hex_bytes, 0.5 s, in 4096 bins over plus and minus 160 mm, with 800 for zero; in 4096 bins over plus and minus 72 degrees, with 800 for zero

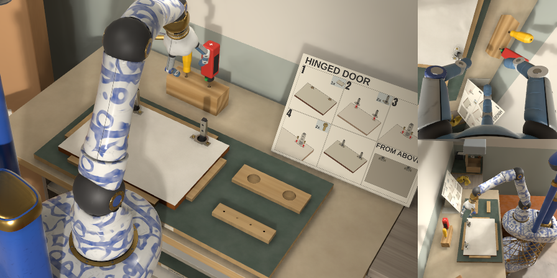R -14 1134 1532, 14 91 38, 58 -39 72, 67, tips 0 -41 147, 36 21 146, -36 21 147. Base. Camera 1411, 3 68 73, 100 -4 0

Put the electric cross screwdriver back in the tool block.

done
